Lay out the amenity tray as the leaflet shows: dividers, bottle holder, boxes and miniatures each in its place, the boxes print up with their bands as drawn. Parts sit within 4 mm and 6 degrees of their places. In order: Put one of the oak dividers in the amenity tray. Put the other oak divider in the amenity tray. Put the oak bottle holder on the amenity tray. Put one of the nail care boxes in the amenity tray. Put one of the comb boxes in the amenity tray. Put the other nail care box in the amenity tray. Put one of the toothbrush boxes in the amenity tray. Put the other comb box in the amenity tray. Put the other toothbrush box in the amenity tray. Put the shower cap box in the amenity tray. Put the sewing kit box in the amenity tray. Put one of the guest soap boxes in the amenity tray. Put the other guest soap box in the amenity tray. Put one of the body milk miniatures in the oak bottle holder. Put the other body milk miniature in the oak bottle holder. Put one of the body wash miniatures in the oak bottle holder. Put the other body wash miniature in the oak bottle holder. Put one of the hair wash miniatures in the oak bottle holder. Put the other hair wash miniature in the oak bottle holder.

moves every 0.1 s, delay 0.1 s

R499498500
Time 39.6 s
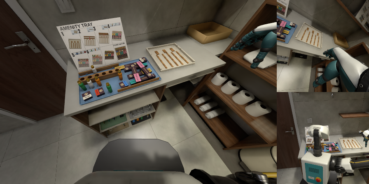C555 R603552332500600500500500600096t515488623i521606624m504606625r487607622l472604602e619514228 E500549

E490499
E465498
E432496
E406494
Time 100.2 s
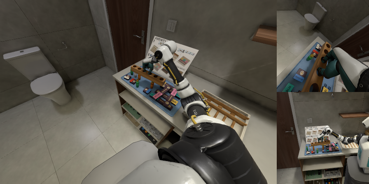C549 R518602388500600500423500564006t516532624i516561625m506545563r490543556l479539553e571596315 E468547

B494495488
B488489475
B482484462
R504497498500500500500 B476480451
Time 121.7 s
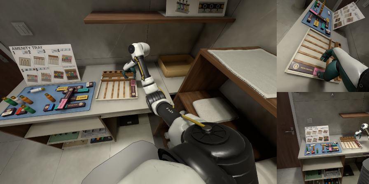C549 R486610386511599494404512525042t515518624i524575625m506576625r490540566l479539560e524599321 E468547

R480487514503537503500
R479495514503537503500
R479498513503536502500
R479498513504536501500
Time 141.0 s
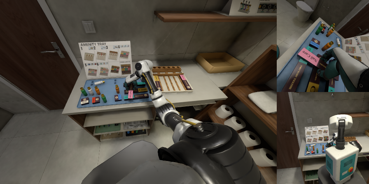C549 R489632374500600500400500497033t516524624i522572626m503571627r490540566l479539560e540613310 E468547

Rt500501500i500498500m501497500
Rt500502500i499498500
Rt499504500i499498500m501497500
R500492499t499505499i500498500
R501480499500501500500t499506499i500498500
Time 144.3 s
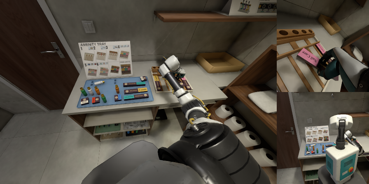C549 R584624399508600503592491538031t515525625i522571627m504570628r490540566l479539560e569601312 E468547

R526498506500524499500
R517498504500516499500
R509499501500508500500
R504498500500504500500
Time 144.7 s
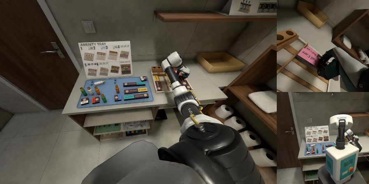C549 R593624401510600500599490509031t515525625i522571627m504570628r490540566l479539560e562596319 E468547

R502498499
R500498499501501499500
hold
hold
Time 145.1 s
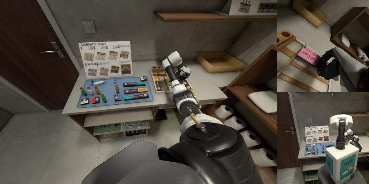C549 R594624402510599500599490506031t515525625i522571627m504570628r490540566l479539560e561596320 E468547

hold
R499503498499499501500
R499508498499499502500
R499511498499499502500
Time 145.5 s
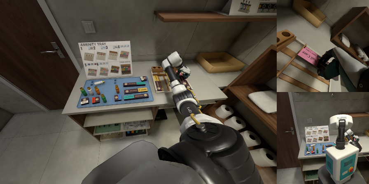C549 R594626402509600500599491507031t515525625i522571627m504570628r490540566l479539560e561596320 E468547

R500511499
R500511499
R499511500
R499510499
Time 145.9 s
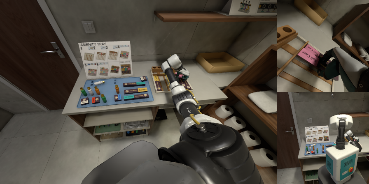C549 R594631402508600499599492508031t515525625i522571627m504570628r490540566l479539560e560597319 E468547

R499509499
R500507498
R500505498
R500502498
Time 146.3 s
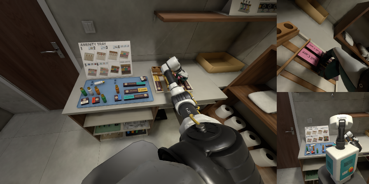C549 R594635402508600499599492508031t515525625i522571627m504570628r490540566l479539560e559598319 E468547

R500500498
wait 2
Rt499500500i500499500m500498500
Rt500499500i500499500m500499500
Rt500498500i500502500m500502500
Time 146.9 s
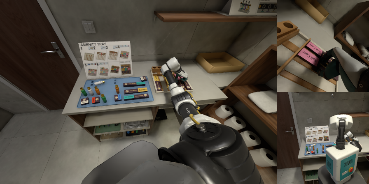C549 R594635402508600499599492508031t515525625i522571627m504571628r490540566l479539560e560598319 E468547

Rt500496500i500504499m500504499
R499499499t500493500i500506499m500508498
Rt500492500i501503499m501505498
Rt500492500i501500500m502503498
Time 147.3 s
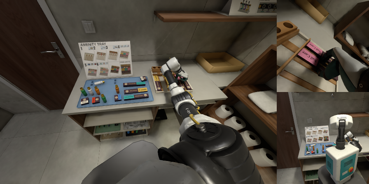C549 R594635402508600499599492508039t515521624i522576626m504575627r490540566l479539560e559598319 E468547

Rt499500500i501498500m502501498
R500495498t500503500i501498500m502500499
R500489498m502499499
R499477498t500502500m501498500
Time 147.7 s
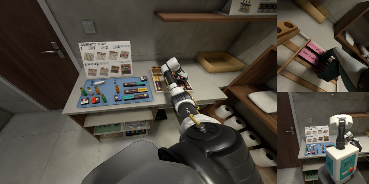C549 R594635402508600499599492508041t515519624i523574626m506576625r490540566l479539560e560598319 E468547

R497464497500499500500m500498501
R490457494500495500500
R479457490500490501500
R468465485500484501500
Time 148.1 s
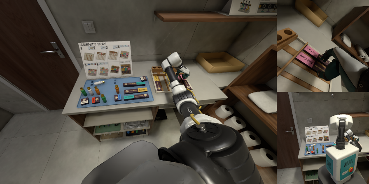C549 R591622401508600500599492512039t515520624i524574626m507574625r490540566l479539560e563597318 E468547

R459477482500480501500
R453489480499477501500
R450495479499476502500
R449498479499475502500
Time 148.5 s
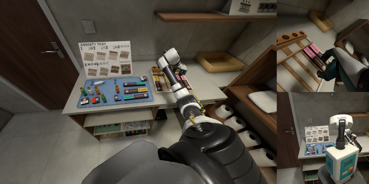C549 R575614395507600502592493539039t515520624i524574626m507574625r490540566l479539560e567602312 E468547

R450499479499475502500
R449499479499475502500
R449499479499476502500
R450499480499476501500
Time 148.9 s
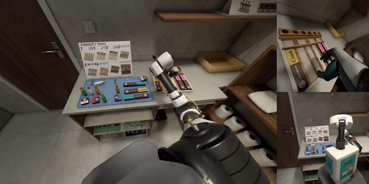C549 R555614387504600503574495568039t515520624i524574626m507574625r490540566l479539560e564610306 E468547

R450499480499476501500
R450499480499476501500
R450498479499475501500
R450498480499475501500
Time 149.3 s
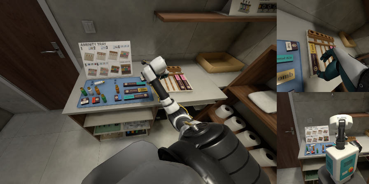C549 R535614379502600503548497588039t515520624i524574626m507574625r490540566l479539560e551618301 E468547

R450498480499476501500
R450498480499476501500
R450498479499476501500
R452498480499477501500
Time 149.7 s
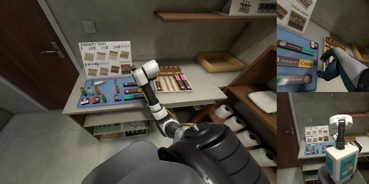C549 R516614371501600502515498599039t515520624i524574626m507574625r490540566l479539560e533623296 E468547

R455499481499478500500
R464498485499482500500
R474498489499487500500
R486498493499493501500
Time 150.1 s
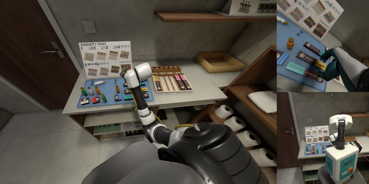C549 R500614365500600500488500599039t515520624i524574626m507574625r490540566l479539560e519624291 E468547

R494499496500497501500
hold
R499498499500500500500
hold
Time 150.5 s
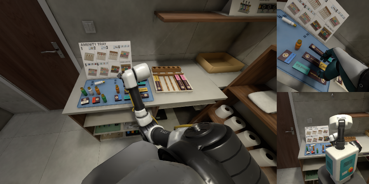C549 R497614364500600500483500599039t515520624i524574626m507574625r490540566l479539560e517624290 E468547

hold
hold
hold
R500499499
hold
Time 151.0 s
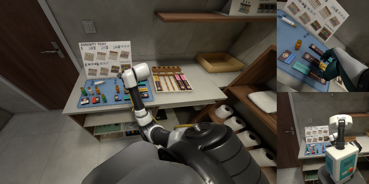C549 R497614364500600500483500599039t515520624i524574626m507574625r490540566l479539560e517624290 E468547

hold
hold
B497501499
B490502498
R500498497 B485504497
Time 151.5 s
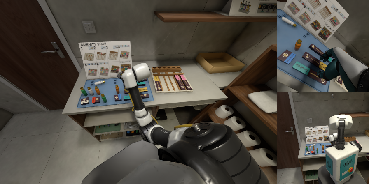C549 R497614364500600500483500599039t515520624i524574626m507574625r490540566l479539560e518624288 E468547

B488503497
hold
hold
hold
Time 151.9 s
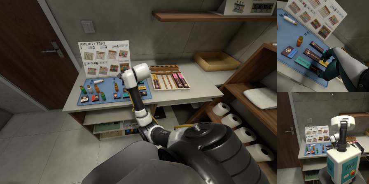C549 R497613365500600500483500599039t515520624i524574626m507573625r490540566l479539560e517624292 E468547

hold
hold
hold
hold
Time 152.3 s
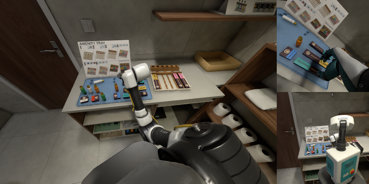C549 R497614364500600500483500599039t515520624i524574626m507573625r490540566l479539560e518624289 E468547

hold
hold
hold
Rt500499500m500501500
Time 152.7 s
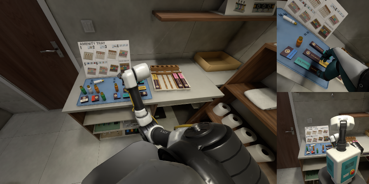C549 R497614364500600500483500599039t515520624i524574626m507573625r490540566l479539560e518624290 E468547

R500499499t500498500i500501500m500502500
R500501499
R500510499
R500520499
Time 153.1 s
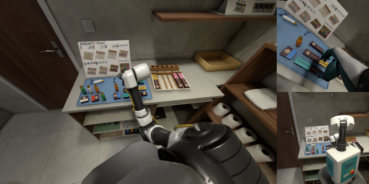C549 R497616364500600500483500599042t515519624i524575626m507575626r490540566l479539560e519624289 E468547

R500532499
R500536499
R500530498
R499518498
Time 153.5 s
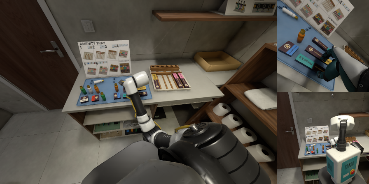C549 R497629364500600500483500599042t515518624i524575626m507575626r490540566l479539560e523628282 E468547

R499508499
R499503499
hold
hold
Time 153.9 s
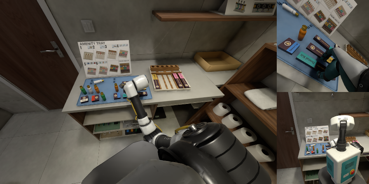C549 R497632364500600500483500599042t515518624i524575626m507575626r490540566l479539560e524629280 E468547

hold
R500504498
R500509498
R500510498
R500507499
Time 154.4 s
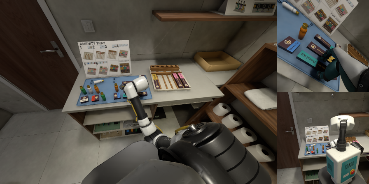C549 R497635364500600500483500599042t515518624i524575626m507575626r490540566l479539560e525630278 E468547

R499504499
R499502499
hold
hold
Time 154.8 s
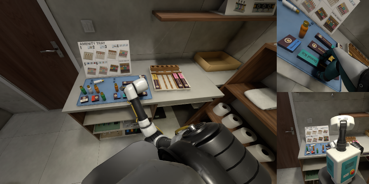C549 R497637364500600500483500599042t515518624i524575626m507575626r490540566l479539560e525630277 E468547

hold
Rt501507500i498498500m498498501
Ri499498500
Rt501507500i499498500m498497501
Rt500504500i500498500
Ri500498500m498497500
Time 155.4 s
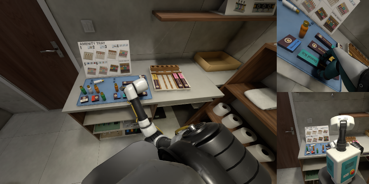C549 R497637364500600500483500599033t516525624i522573626m505573627r490540566l479539560e525630277 E468547

Ri500498500m499497500
Rt500501500i500498500
Ri500498500m500497500
Ri500498500
Rt500502500m500497501
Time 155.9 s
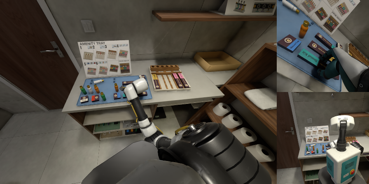C549 R497636364500600500483500599028t516526625i522570626m503569627r490540566l479539560e525630277 E468547

Rt500504499i500498500
Rt500505499i499498500
Rm500497500
R500494499t500505499i499498500
R500487499t500506499
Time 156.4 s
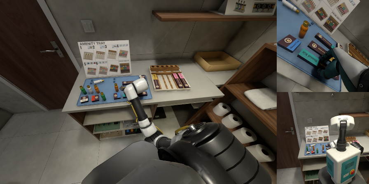C549 R497636364500600500483500599027t516527624i522569626m503569628r490540566l479539560e525630278 E468547

R503475500501501500500
R507465503501504500500
R516466507500510500500
R527477513500516500500
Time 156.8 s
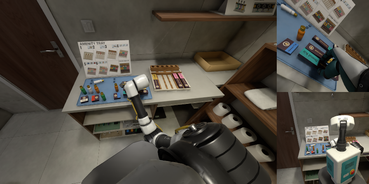C549 R499626365500600501487499599026t516528624i521570626m503569629r490540566l479539560e525627285 E468547

R536490518500521500500
R542496520500524500500
R544497521501526500500
R544498521501526499500
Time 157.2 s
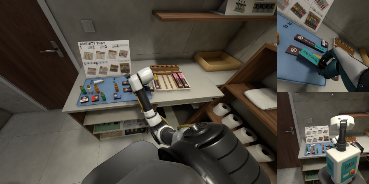C549 R514623373499600501516500599026t516528624i521570626m503569629r490540566l479539560e538625293 E468547

R543498521501526499500
R543498522501526499500
R544498522501526500500
R544498522500525500500
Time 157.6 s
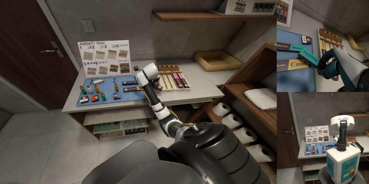C549 R531623382500600501550499586026t516528624i521570626m503569629r490540566l479539560e549619301 E468547

R544498522500526499500
R544497521501526499500
R544498521501526499500
R544498521501525499500
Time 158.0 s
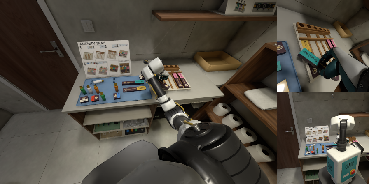C549 R549623391501600501578498563026t516528624i521570626m503569629r490540566l479539560e555612308 E468547

R544497522501526499500
R543497521501526499500
R542497521501525499500
R539498519500523499500
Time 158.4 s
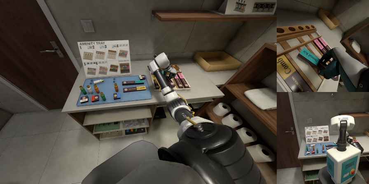C549 R567623400502600501595498532026t516528624i521570626m503569629r490540566l479539560e554602318 E468547

R532498515500518499500
R520498509501512499500
R510498504501506499500
R505497501501503499500
